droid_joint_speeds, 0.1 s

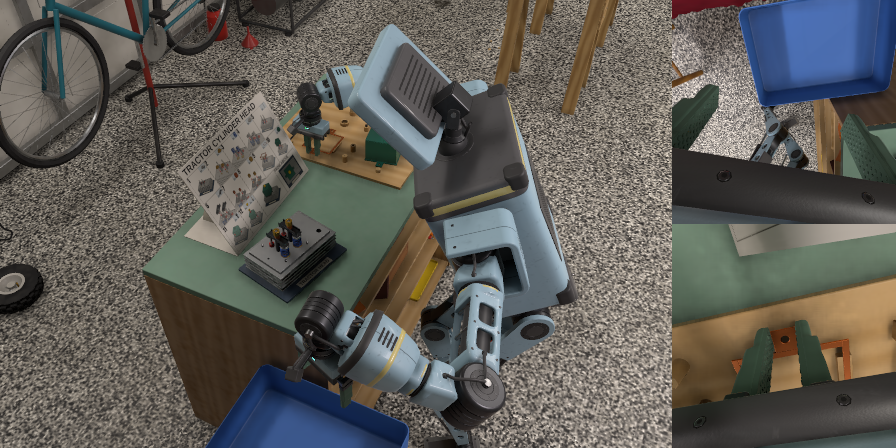R joints 97 71 -83 88 85 -81 -48, 487 -501 31, 0 0 -100, 90 -43 0, 22. L joints 96 87 -45 107 97 -115 65, 374 512 257, 0 0 -100, 70 -72 0, 110. Torso joints 424. Base. Camera 277 1221 1399, 6 -71 -70, -100 -5 -4

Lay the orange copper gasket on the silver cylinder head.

[0.16, 0.06, 0.11, 0.10, 0.04, -0.26, 0.02, 0.91, 0.00, 0.01, 0.00, 0.00, 0.00, 0.01, -0.01, 0.00, 0.000, 0.000, 0.000, 0.00]
